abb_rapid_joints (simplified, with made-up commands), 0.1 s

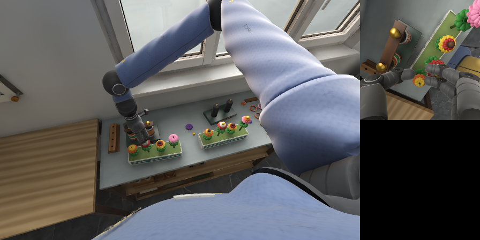R joints 93 10 -113 114 -68 -7 -13, 560 86 941, 0 1 -100, -90 -43 0, 20, tips 0 -22 159, 15 20 159, -15 21 160. Torso joints 847. Base. Head -15 55. Camera 127 -22 1652, 55 -15 -82, -26 -97 0
MoveAbsJ [92.8,10.2,-113.4,114.1,-67.7,-6.8,-13.3], v10, fine, tool0;
g_MoveTo 20.1;
Set_thumb [0.0,-22.1,158.8];
Set_index [15.2,20.4,159.4];
Set_middle [-15.2,20.6,160.0];
Set_torso [847.5];
Set_base [0.0,0.0,0.0];
Set_head [-15.0,55.0];

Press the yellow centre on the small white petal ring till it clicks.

MoveAbsJ [92.0,10.2,-114.0,113.5,-67.2,-7.7,-13.8], v40, fine, tool0;
g_MoveTo 20.0;
Set_thumb [0.0,-22.3,158.8];
Set_index [15.2,20.7,159.6];
Set_middle [-15.2,21.2,160.3];
Set_torso [848.3];
Set_head [-14.9,54.9];
